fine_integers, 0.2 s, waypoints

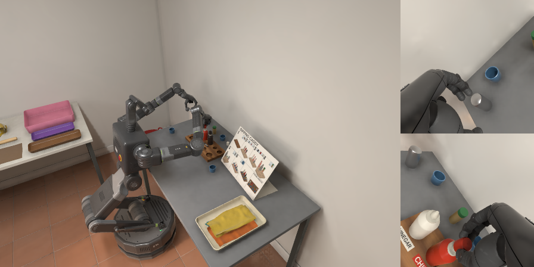R 626 16 153, 4 -2 -100, 91 42 3, 14, tips 16 32 124, 23 60 125, 7 61 124, -10 43 56, -22 42 51. L 659 302 168, 1 -1 -100, -98 18 -1, 53, tips 15 -13 124, 24 -81 125, 6 -81 125, -10 -40 66, -21 -39 60. Base. Camera -231 -1437 1281, 40 71 -58, 86 -50 -2
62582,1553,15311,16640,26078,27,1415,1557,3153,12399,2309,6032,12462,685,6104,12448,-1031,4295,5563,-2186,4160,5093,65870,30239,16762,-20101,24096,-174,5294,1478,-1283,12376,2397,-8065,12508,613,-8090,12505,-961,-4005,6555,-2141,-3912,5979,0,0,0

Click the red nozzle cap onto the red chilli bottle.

62619,1532,14041,16640,26073,44,0,1862,6336,10985,2019,4209,11660,575,4651,11700,-1054,4259,5576,-2145,4155,5092,65885,30243,16801,-20043,24125,-162,5333,1488,-1258,12376,2393,-8004,12510,611,-8106,12506,-963,-4007,6470,-2123,-3912,5983,-3,76,10
